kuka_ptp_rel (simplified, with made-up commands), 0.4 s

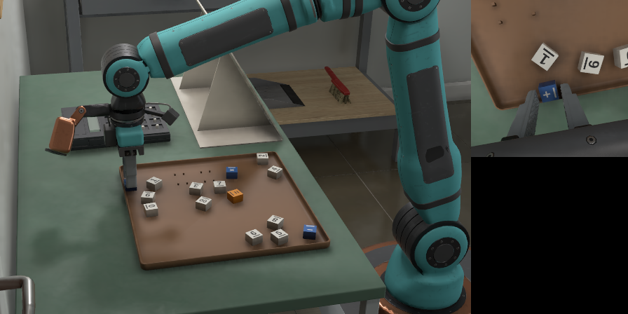R joints 1 9 101 0 70 -2, 729 -6 32, 0 0 -100, -3 100 0, 31. Base. Camera 821 1364 791, -19 -86 -46, -98 21 2

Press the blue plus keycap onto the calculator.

PTP_REL {A1 0.08, A2 0.01, A3 0.11, A4 0.00, A5 -0.12, A6 -0.08}
